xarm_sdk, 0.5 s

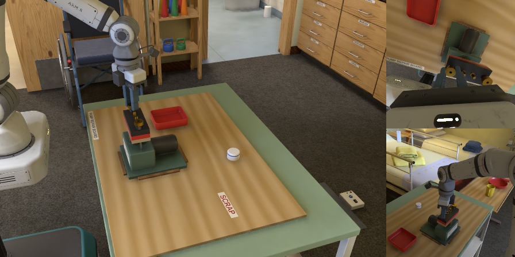R 461 -141 185, 0 0 -100, 43 -90 0, 23. Base. Camera 367 -1162 746, 23 81 -54, 96 -27 0
arm.set_servo_cartesian([461.0, -140.5, 185.1, 179.9, 0.3, 25.5])
arm.set_gripper_position(178)
base.move(0.0, 0.0, 0.0)

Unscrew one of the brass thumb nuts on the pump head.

arm.set_servo_cartesian([461.1, -140.7, 184.9, 180.3, 0.0, 85.7])
arm.set_gripper_position(0)
